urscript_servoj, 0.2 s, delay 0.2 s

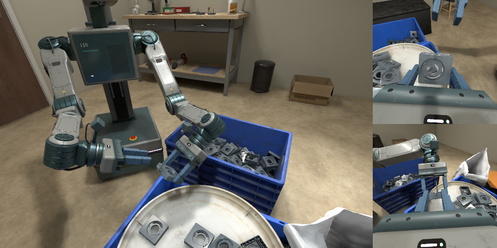R joints 64 -11 37 60 -88 93, 789 84 605, -3 91 -41, 99 10 14, 29. L joints 50 8 55 58 -91 -77, 793 160 518, 21 -78 -59, -98 -20 -8, 74. Torso joints 309. Camera 1220 76 983, -80 26 -54, 32 95 -2
servoj([1.1087, -0.1898, 0.6406, 1.0494, -1.5364, 1.6305]) # right
rq_move(188) # right
servoj([0.8776, 0.1310, 0.9670, 1.0086, -1.5836, -1.3462]) # left
rq_move(83) # left
set_torso([0.309])

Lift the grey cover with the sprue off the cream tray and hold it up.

servoj([1.1123, -0.1940, 0.6298, 1.0477, -1.5295, 1.6262]) # right
servoj([0.9095, 0.1426, 0.9052, 1.0986, -1.6190, -1.4740]) # left
rq_move(106) # left
